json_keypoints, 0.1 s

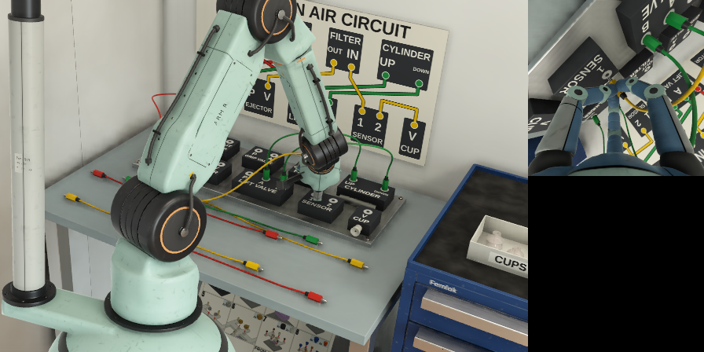R 484 -156 80, 67 15 -73, 70 20 68, 2, tips 0 -5 142, 11 2 144, -10 1 144. Base. Camera -994 -445 934, 84 24 -49, 30 -95 6
{"arm": {"points": [404.2, -173.4, 167.2, 476.7, -157.8, 72.2, 491.9, -153.5, 87.1], "thumb": [0.0, -5.2, 141.6], "index": [11.0, 1.7, 143.9], "middle": [-10.1, 1.4, 144.0]}, "base": [0.0, 0.0, 0.000]}

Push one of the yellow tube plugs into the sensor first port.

{"arm": {"points": [405.7, -173.3, 161.3, 474.1, -158.8, 62.4, 497.3, -152.2, 84.9], "thumb": [0.0, 7.7, 132.7], "index": [-15.9, -8.5, 124.4], "middle": [16.7, -8.5, 123.7]}, "base": [-0.1, -0.1, 0.000]}
